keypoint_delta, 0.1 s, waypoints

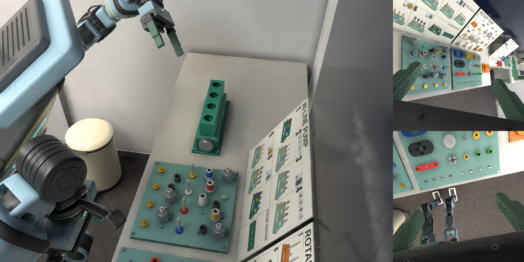R -198 605 347, 0 100 0, -17 0 -99, 110. L -79 584 949, 38 54 -75, -37 -65 -66, 110. Base. Camera 982, -1 69 72, 100 1 0

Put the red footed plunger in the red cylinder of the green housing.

R501499500500499501500501501 L504511481505504501503501505 B500500500
